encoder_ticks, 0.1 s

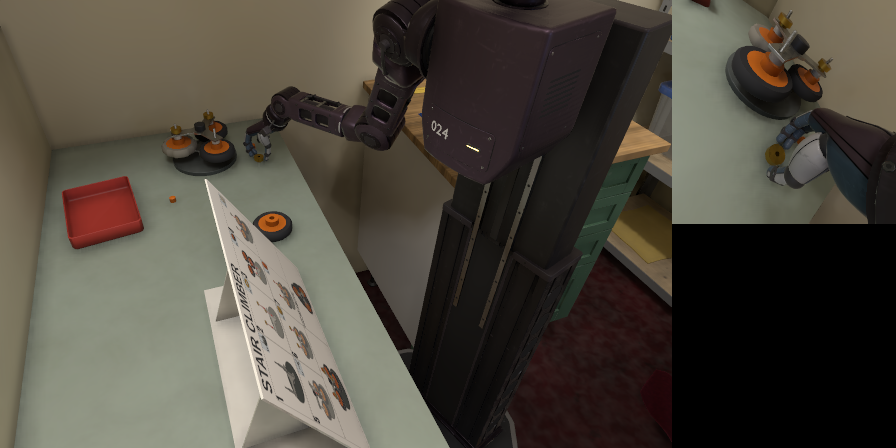R joints -20 22 72 74 26 -52 0, 96 -643 20, 0 0 -100, 31 -95 0, 32, tips 12 17 104, 21 62 105, 6 61 105, -8 36 48, -18 34 44. Torso joints 802. Base. Camera 629 372 746, -47 -60 -65, -80 61 2
1818,2298,2862,2892,2346,1460,2049,32,12,17,104,21,62,105,6,61,105,-8,36,48,-18,34,44,802,0,0,2048

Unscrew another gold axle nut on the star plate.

1810,2303,2872,2937,2339,1412,2072,33,13,16,104,20,62,105,6,63,105,-8,34,54,-17,33,49,802,0,0,2048
